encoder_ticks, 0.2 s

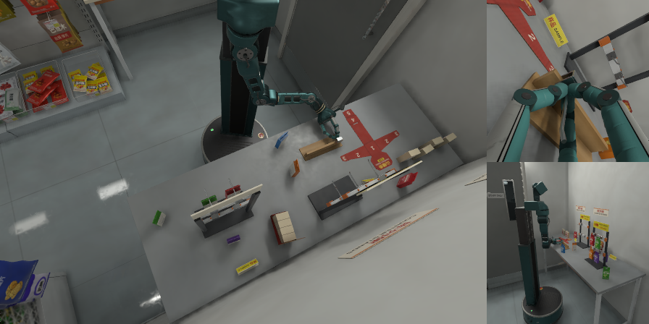R joints -99 12 78 -50 -39 128, 188 525 57, 87 49 -12, 48 -73 50, 0, tips 0 -8 152, 6 4 152, -8 5 152. Torso joints 670. Base. Camera 832 19 1226, -35 3 -94, -10 99 7
921,2182,2931,1476,1604,3504,0,0,-8,152,6,4,152,-8,5,152,670,0,0,2048

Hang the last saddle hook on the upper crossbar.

917,2178,2958,1459,1592,3493,0,0,-2,148,-2,-1,147,1,-1,146,670,0,0,2048
